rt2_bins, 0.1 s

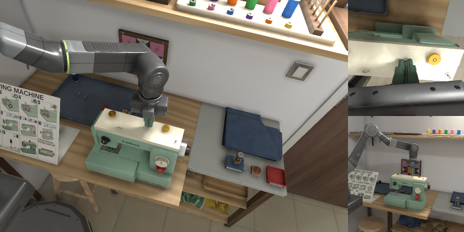R 410 -481 299, 0 0 -100, 17 -99 0, 5. Base. Camera -25 -602 892, 64 6 -77, 23 -96 12

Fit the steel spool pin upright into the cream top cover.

0 128 128 127 128 128 128 255 128 128 128
